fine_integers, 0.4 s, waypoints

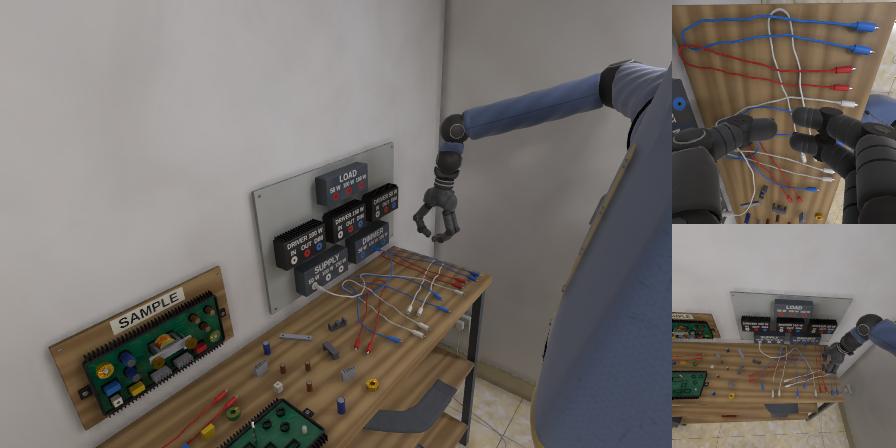R 645 -568 157, 12 11 -99, -99 8 -11, 13, tips 0 -19 159, 15 17 160, -15 17 160. Base. Camera 113 538 750, 60 -70 -40, -77 -63 -6
64486,-56803,15720,-20303,21796,51,1326,0,-1860,15851,1517,1715,16029,-1517,1716,16015,0,0,0

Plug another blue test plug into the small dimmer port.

59039,-61208,15115,-25922,14564,264,1308,0,-1852,15853,1517,1727,16034,-1517,1763,15996,-2,-1,-1
